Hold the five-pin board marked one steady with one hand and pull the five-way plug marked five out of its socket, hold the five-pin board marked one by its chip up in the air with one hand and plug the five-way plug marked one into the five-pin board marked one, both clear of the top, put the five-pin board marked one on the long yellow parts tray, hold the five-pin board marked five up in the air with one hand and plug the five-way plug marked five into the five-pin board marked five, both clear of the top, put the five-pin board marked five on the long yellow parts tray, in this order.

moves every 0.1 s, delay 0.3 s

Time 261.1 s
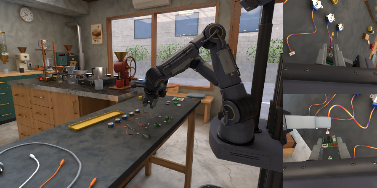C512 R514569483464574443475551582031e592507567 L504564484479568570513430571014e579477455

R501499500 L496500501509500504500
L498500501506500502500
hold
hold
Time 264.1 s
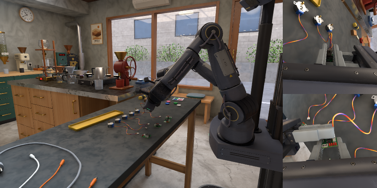C512 R514570482464574443475551582031e591507567 L507566486474550582536426557014e574478449

L505501501
L505501501
hold
hold
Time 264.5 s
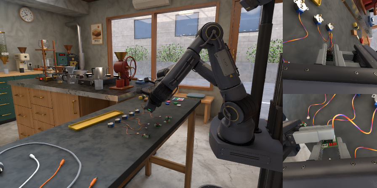C512 R514570482465574443475551582031e591507567 L508566486473550582536426557014e574478449

L504503500
L505505500
L506503499
L507500500
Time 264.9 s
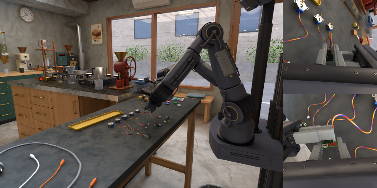C512 R514570482465575443475551582031e591507567 L508567486473550582536426557014e574478449

L507499502
L507499504
R497497501 L506501503
L505503502
